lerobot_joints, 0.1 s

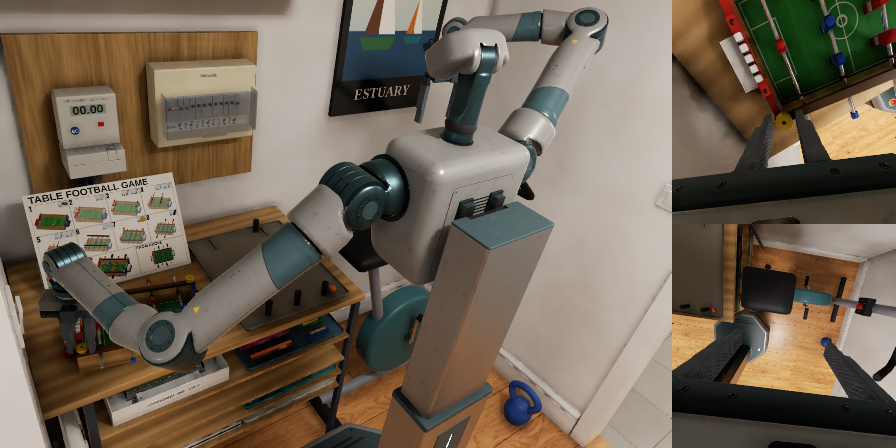R joints -15 131 22 117 127 -75 35, 462 -386 1377, 0 0 -100, 0 -100 0, 128. L joints -1 53 14 80 51 -94 138, 419 705 922, 1 0 -100, -43 -90 0, 35. Torso joints 917. Base. Camera -569 806 1903, 65 -54 -53, -57 -81 14
{"right_j1.pos": -14.9, "right_j2.pos": 130.6, "right_j3.pos": 21.9, "right_j4.pos": 116.8, "right_j5.pos": 126.7, "right_j6.pos": -75.3, "right_j7.pos": 35.2, "right_grip.pos": 100, "left_j1.pos": -0.7, "left_j2.pos": 52.6, "left_j3.pos": 14.1, "left_j4.pos": 79.9, "left_j5.pos": 51.2, "left_j6.pos": -93.7, "left_j7.pos": 137.7, "left_grip.pos": 27, "t1.pos": 916.7, "forward.pos": 0.0, "left.pos": 0.0, "turn_left.pos": 0.0}

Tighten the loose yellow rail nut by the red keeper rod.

{"right_j1.pos": -14.9, "right_j2.pos": 130.6, "right_j3.pos": 21.9, "right_j4.pos": 116.8, "right_j5.pos": 126.7, "right_j6.pos": -75.3, "right_j7.pos": 35.2, "right_grip.pos": 100, "left_j1.pos": -0.4, "left_j2.pos": 52.6, "left_j3.pos": 13.8, "left_j4.pos": 79.8, "left_j5.pos": 50.9, "left_j6.pos": -94.0, "left_j7.pos": 138.2, "left_grip.pos": 27, "t1.pos": 916.7, "forward.pos": 0.0, "left.pos": 0.1, "turn_left.pos": 0.0}
